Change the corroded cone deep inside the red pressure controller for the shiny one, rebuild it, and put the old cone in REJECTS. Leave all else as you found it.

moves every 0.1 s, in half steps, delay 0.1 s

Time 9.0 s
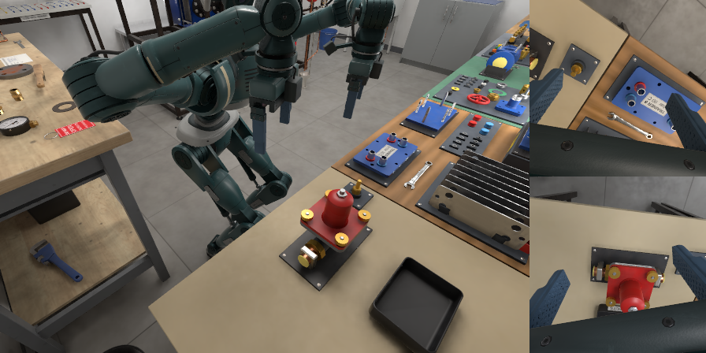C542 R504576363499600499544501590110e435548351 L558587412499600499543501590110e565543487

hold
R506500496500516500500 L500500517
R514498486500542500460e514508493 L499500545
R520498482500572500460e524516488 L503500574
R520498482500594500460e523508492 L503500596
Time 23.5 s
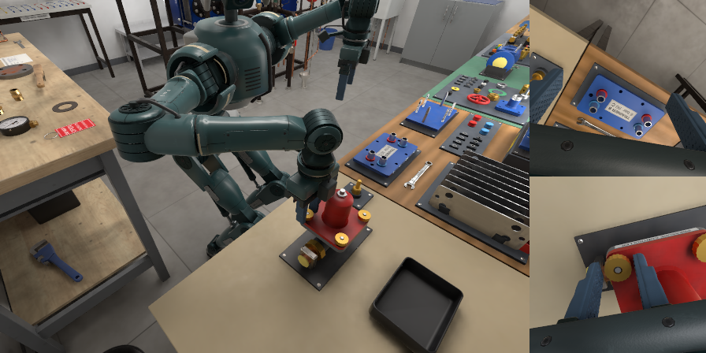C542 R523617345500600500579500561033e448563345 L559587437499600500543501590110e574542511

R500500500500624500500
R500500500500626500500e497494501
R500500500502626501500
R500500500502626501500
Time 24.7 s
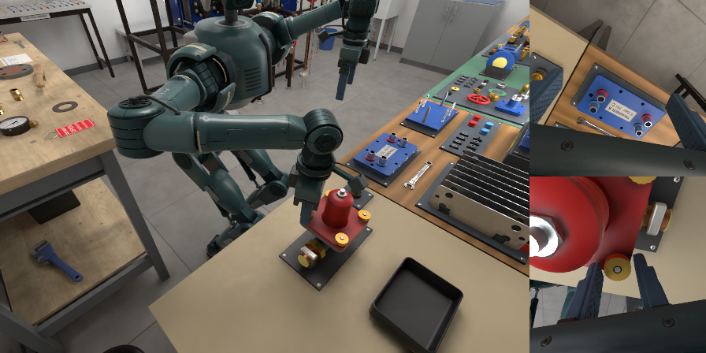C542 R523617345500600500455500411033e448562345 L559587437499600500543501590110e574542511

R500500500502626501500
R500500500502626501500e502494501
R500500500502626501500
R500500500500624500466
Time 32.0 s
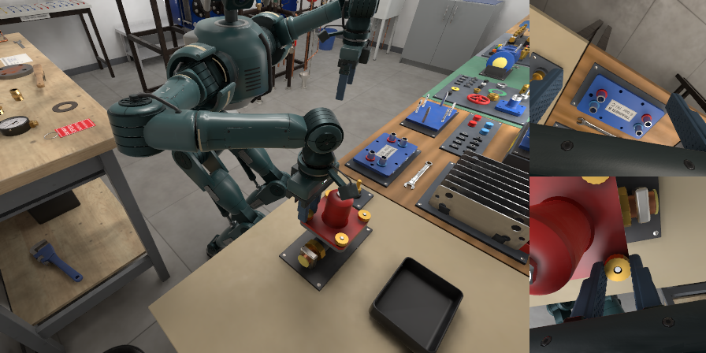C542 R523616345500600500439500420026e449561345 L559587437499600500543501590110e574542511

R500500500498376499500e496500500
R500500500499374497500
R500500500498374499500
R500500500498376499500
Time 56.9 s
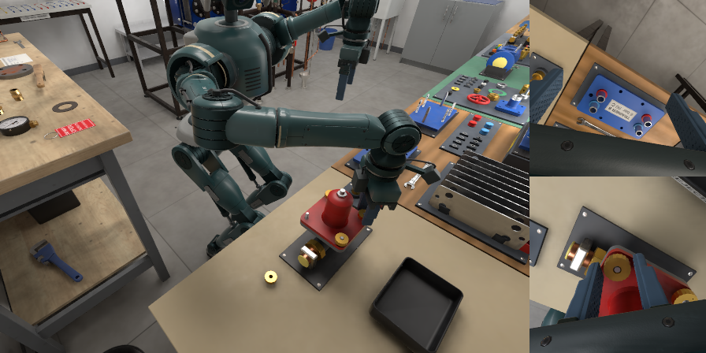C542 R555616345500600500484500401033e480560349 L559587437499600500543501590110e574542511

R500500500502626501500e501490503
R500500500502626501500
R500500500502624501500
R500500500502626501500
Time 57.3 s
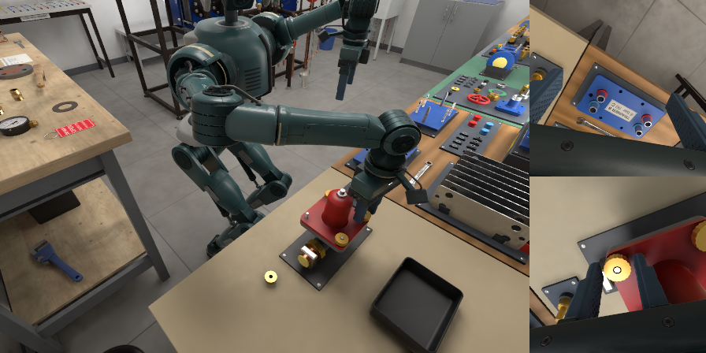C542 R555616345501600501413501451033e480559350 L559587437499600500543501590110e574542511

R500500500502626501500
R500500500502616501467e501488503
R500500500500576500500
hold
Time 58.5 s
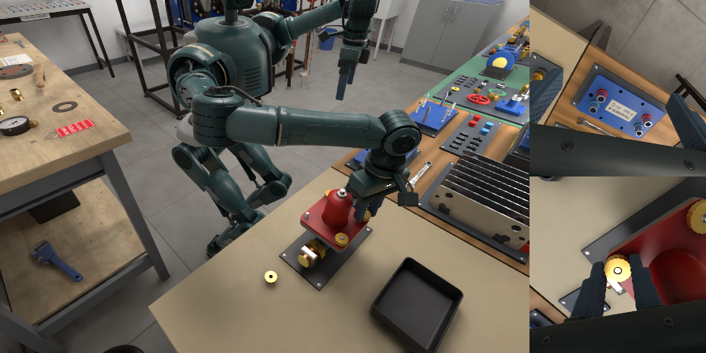C542 R555616345500600501413501451026e480559350 L559587437499600500543501590110e574542511

R498500499498374499500
R498500499498374499500
R498500499498374499500
R498500499498374499500
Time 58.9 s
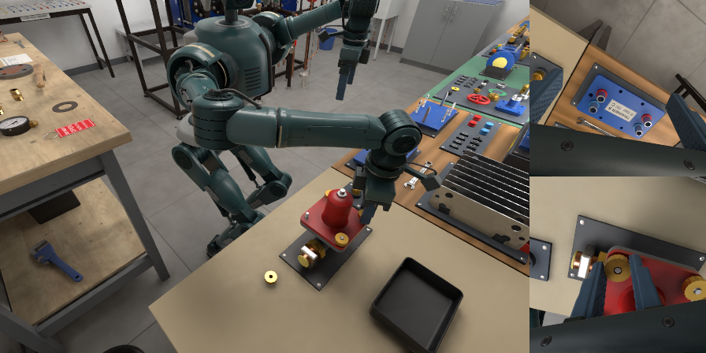C542 R555616345500600501484501401026e480560349 L559587437499600500543501590110e574542511

R498500499498374499500e500500500
R498500499496374499500
R498500499496376499500
R499498497498376499500
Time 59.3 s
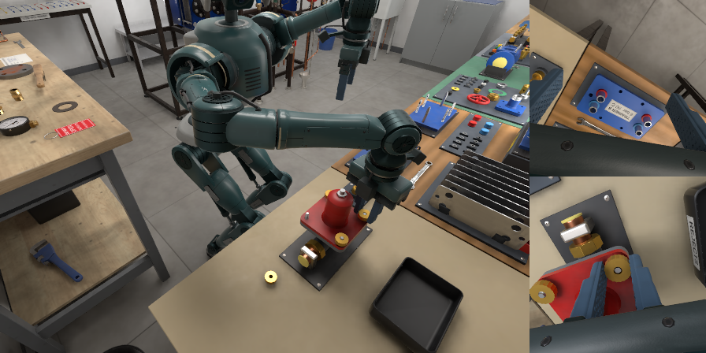C542 R555616345501600501567500426026e480561349 L559587437499600500543501590110e574542511

R499498497498374499500
R499498497496374499500
R499498497496376499500e500496500
R499498497497374497500
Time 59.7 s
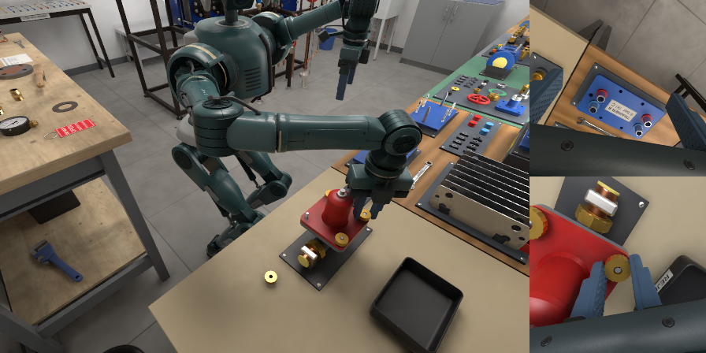C542 R555616345500600501600500506025e480563349 L559587437499600500543501590110e574542511

R501498498499374497500
R501498498499374497500
R501498498499376497500
R501498498499382497500
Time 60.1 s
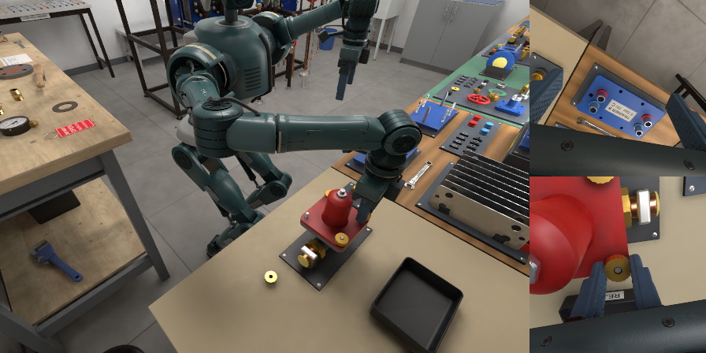C542 R555616345500600501557499582025e480564349 L559587437499600500543501590110e574542511

R501498498499424497500
R501498498498470499500
hold
hold
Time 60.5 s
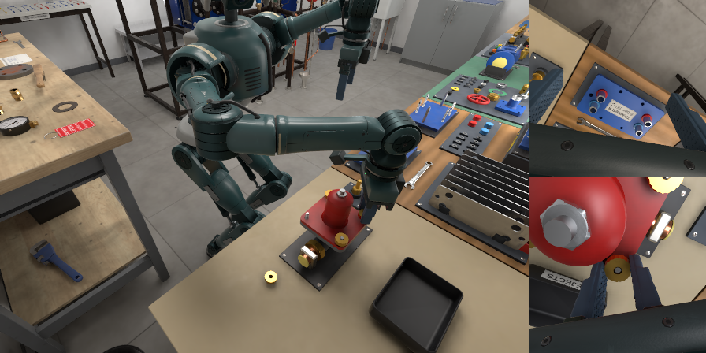C542 R555616345500600501515499599025e480565349 L559587437499600500543501590110e574542511

R501498498498500499510
R501498498498500499508
hold
hold
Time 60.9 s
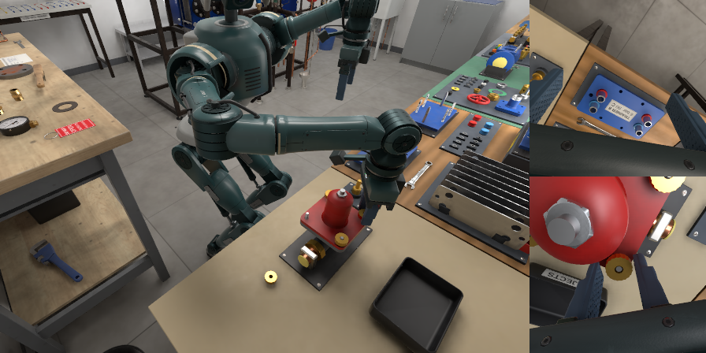C542 R555616344500600500515500599033e480565348 L559587437499600500543501590110e574542511

R499502502500508500500
R499502502502550501500e497492501
R500500500502596501500
R500498500502620501500
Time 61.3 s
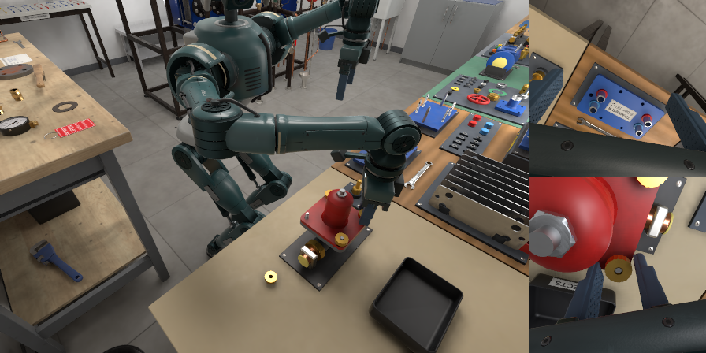C542 R555616345500600500538500593033e480564349 L559587437499600500543501590110e574542511

R500500500502624501500
R500502500502626501500
R500500500502624501500e499490502
R500500500502624501500
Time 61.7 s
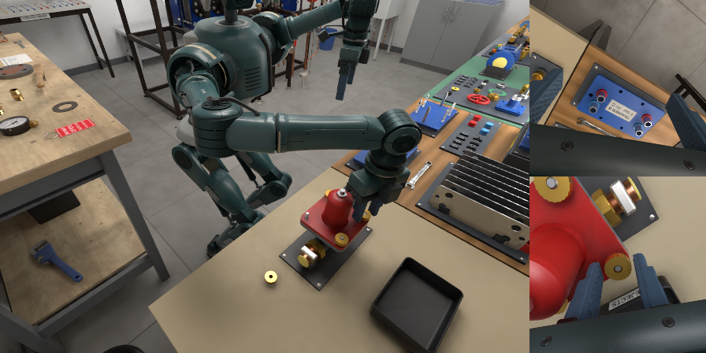C542 R555616345500600500596500529033e480564349 L559587437499600500543501590110e574542511

R500498500500626500500
R500500500502626501500
R500500500502626501500
R500500500502626501500e499490502
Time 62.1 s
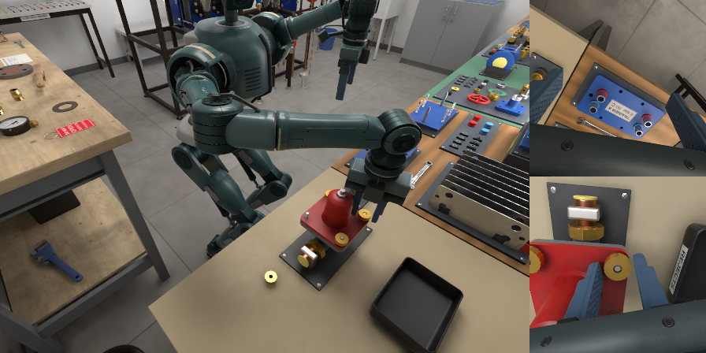C542 R555616344500600500582500443033e480562349 L559587437499600500543501590110e574542511

R500500500502626501500
R500500500502624501500
R500502500502626501500
R500500500500626500500
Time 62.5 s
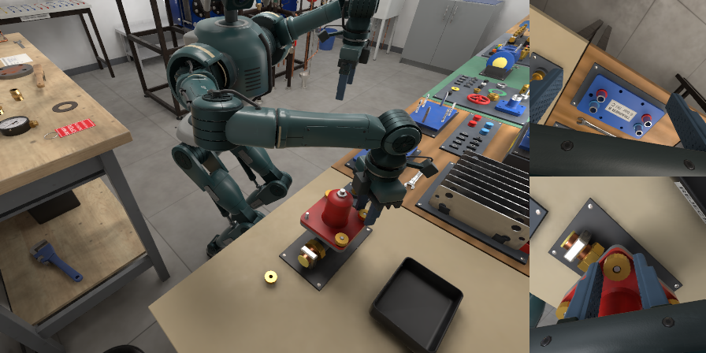C542 R555616345500600501507501400033e480561349 L559587437499600500543501590110e574542511

R500498500500626500500e499490502
R500500500502626501500
R500500500502626501500
R500500500502624501500
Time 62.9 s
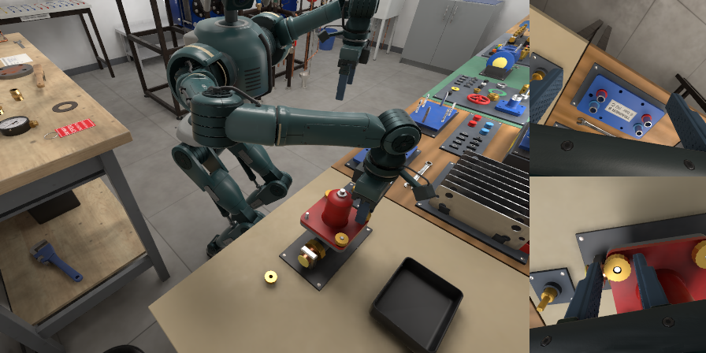C542 R555616345501600500426501433033e480559349 L559587437499600500543501590110e574542511

R500500500502626501500e501488503
R500500500502624501500
R500500500502616501466
R500500500502576501500
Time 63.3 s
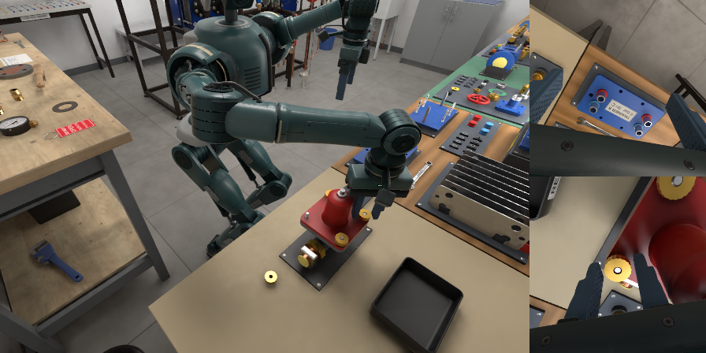C542 R555616345501600500401501516033e480558350 L559587437499600500543501590110e574542511

R500500500500530500500
hold
R500500500500492500500
R500500500500450500500
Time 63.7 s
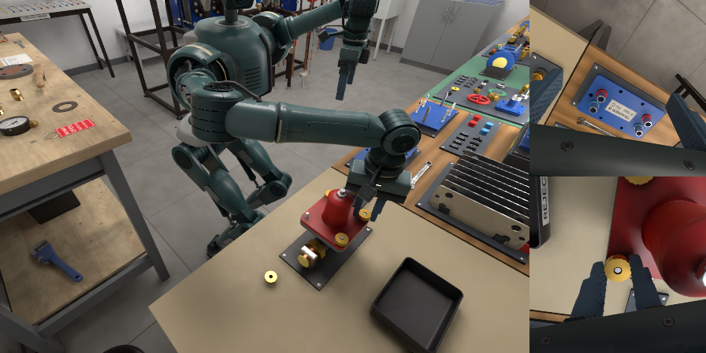C542 R555616345501600500408501538026e480557350 L559587437499600500543501590110e574542511

R500500500498404499500
R500500500498378499500
R500500500498374499500e500502500
R500500500498376499500
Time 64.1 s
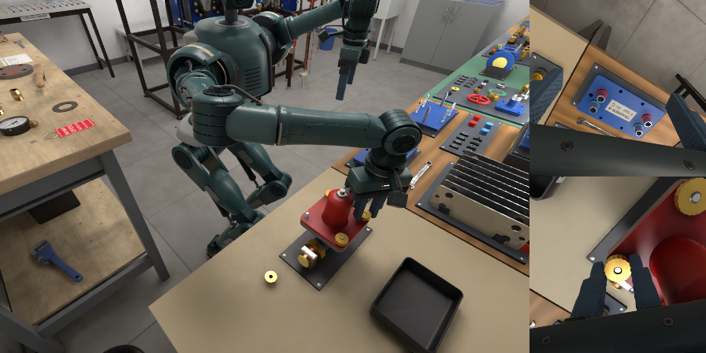C542 R555616345500600501404500472026e480559350 L559587437499600500543501590110e574542511

R500500500498376499500
R498500499498376499500
R498500499499374497500
R498500499499374497500
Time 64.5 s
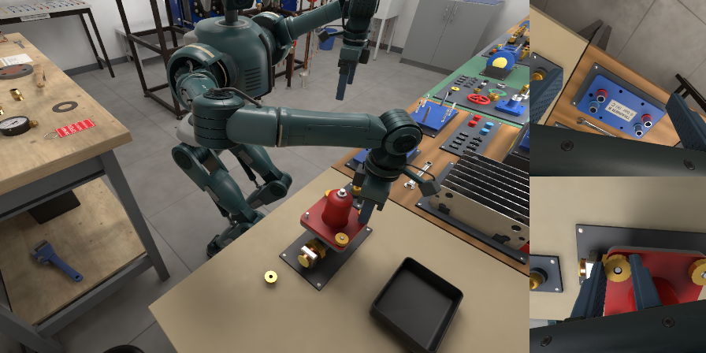C542 R555616345500600501462501407026e480560349 L559587437499600499543501590110e574542511

R498500499498374499500e498502499
R498500499496374499500
R498500499496376499500
R498500499496374499500
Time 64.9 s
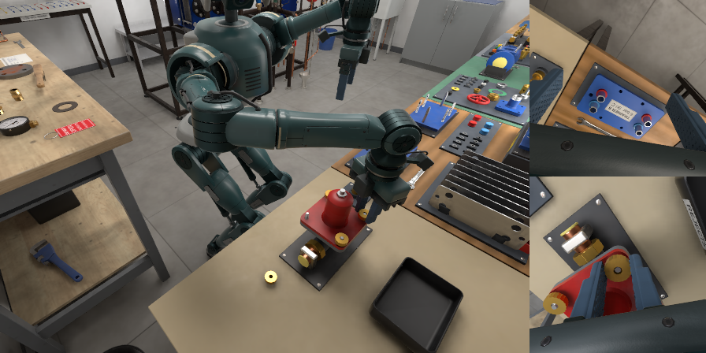C542 R555616345501600501549500413026e480561349 L559587437499600499543501590110e574542511

R499500497496374499500
R499500497496374499500e500498500
R499500497496376499500
R499500497496376499500
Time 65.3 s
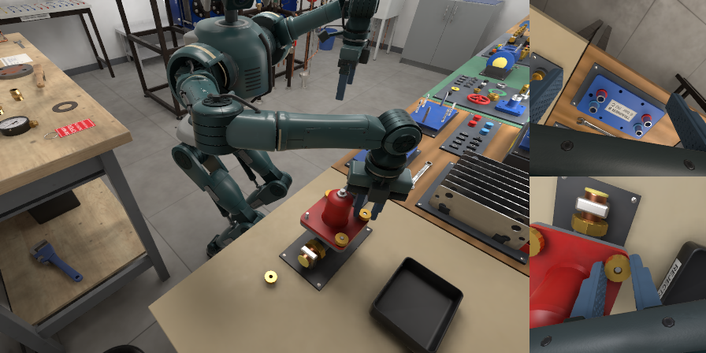C542 R555616345500600501599500484026e480563349 L559587437499600500543501590110e574542511

R499500497498374499500
R499500497499374497500
R501500498499374497500
R501500498497374497500e496502499
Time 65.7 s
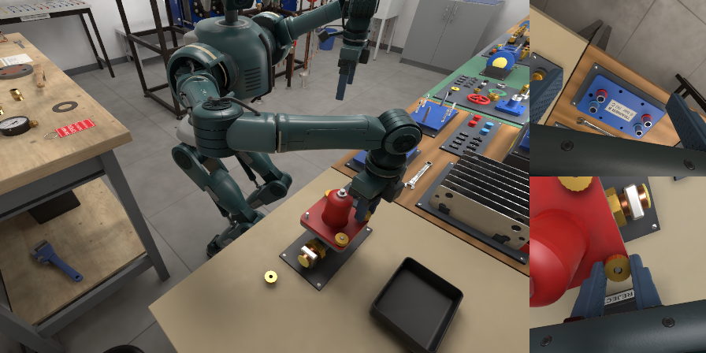C542 R555616345500600501574499567026e480564349 L559587437499600499543501590110e574542511

R501500498497382497500
R501500498498424499500
hold
hold
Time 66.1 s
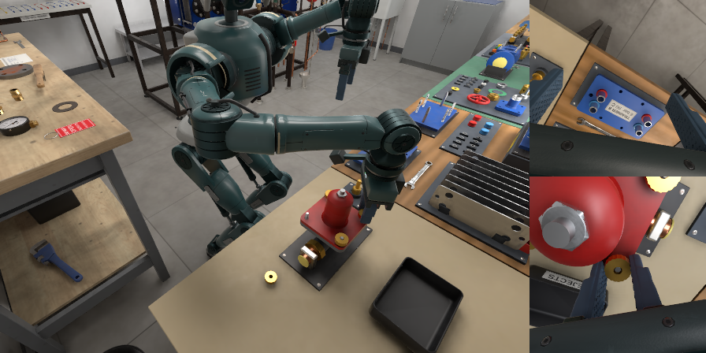C542 R555616345500600501516499599026e480564349 L559587437499600500543501590110e574542511

hold
R501500498500500500510
R501500498500500500508
hold
hold
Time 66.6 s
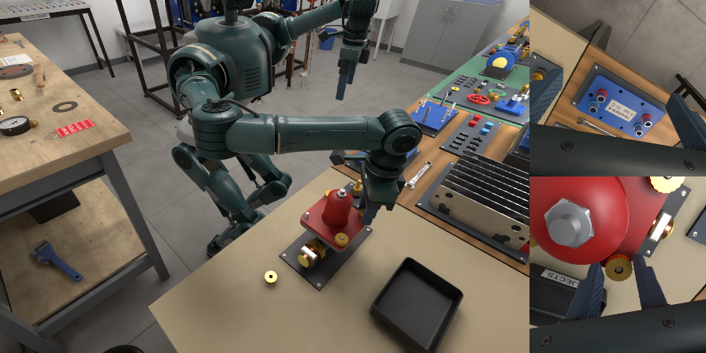C542 R555616344500600501515499599034e480565349 L559587437499600500543501590110e574542511

R499498502500528500500
R500498500500574500500
R500500500500610500500e502492501
R500500500502624501500
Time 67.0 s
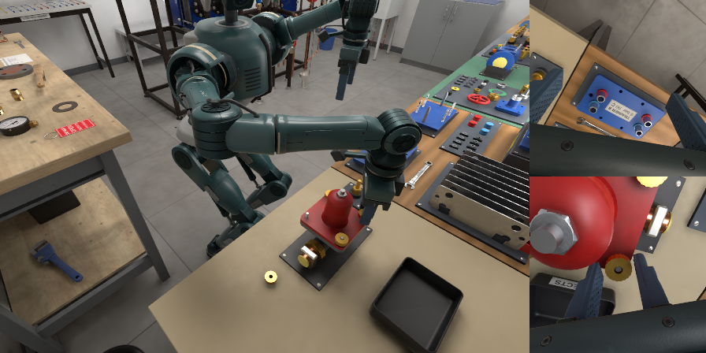C542 R555616345501600501537499593034e480564348 L559587437499600500543501590110e574542511

R499500502502626501500
R500500500502626501500
R500500500502626501500e504492501
R500500500502626501500
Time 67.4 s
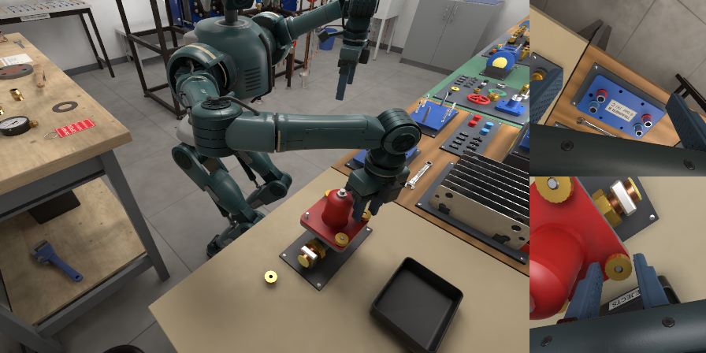C542 R555616345500600500598500518034e480563349 L559587437499600500543501590110e574542511

R500500500502626501500
R500502500502626501500
R500500500502624501500e499492502
R500500500502624501500
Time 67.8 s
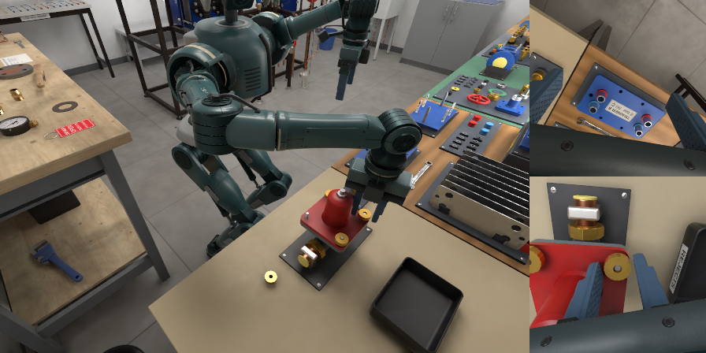C542 R555616345500600500582500443034e480562349 L559587437499600500543501590110e574542511

R500500500502626501500
R500500500500624500500
R500500500500626500500e497490501
R500500500502626501500
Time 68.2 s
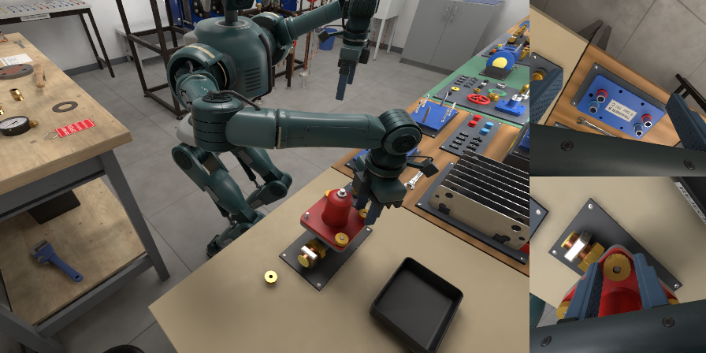C542 R555616345500600500507500400034e480561349 L559587437499600500543501590110e574542511

R500500500502626501500
R500500500502626501500
R500500500502626501500e501488503
R500500500502624501500
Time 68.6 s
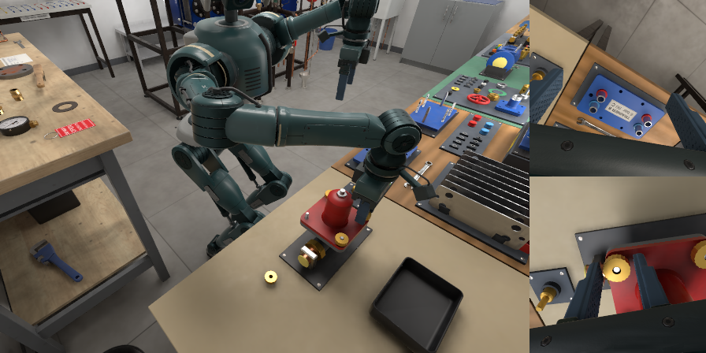C542 R555616345500600500426500433034e480560349 L559587437499600500543501590110e574542511

R500500500502624501500
R500500500502624501500
R500500500502598501466
R500500500500550500500
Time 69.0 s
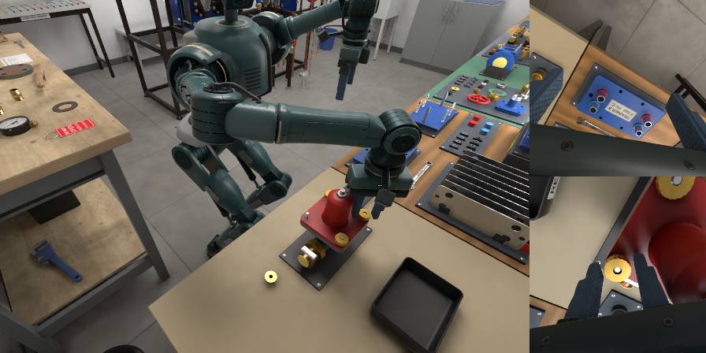C542 R555616345501600501401500517034e480558350 L559587437499600500543501590110e574542511

hold
R500500500500502500500
hold
hold
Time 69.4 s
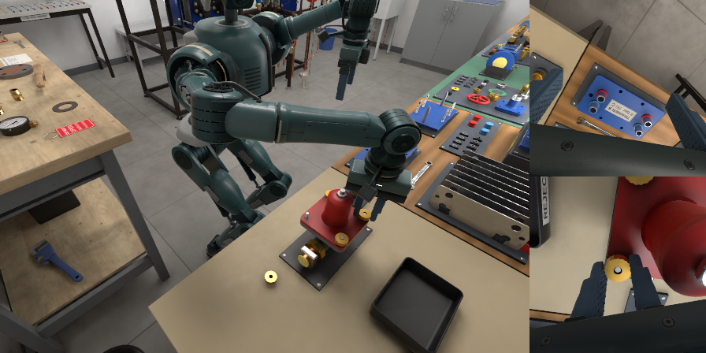C542 R555616345501600500408500538025e480558350 L559587437499600500543501590110e574542511

R500500500500472500500
R500500500498426499500
R500500500498390499500e500502500
R500500500498376499500
